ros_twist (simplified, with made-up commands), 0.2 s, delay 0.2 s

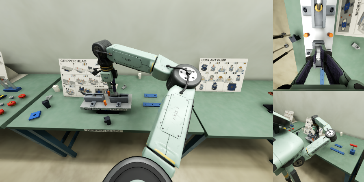R 670 165 166, 0 0 -100, 100 -1 0, 11. Base. Head 1 41. Camera 240 2 538, 76 2 -65, 2 -100 0

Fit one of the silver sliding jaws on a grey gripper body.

twist: {linear: {x: 0.002, y: 0.000, z: -0.042}, angular: {x: 0.00, y: 0.00, z: 0.00}}
gripper: {position: 0.000}
cmd_vel: {linear: {x: 0.000, y: 0.000}, angular: {z: 0.00}}
head: {pan: 0.00, tilt: 0.00}
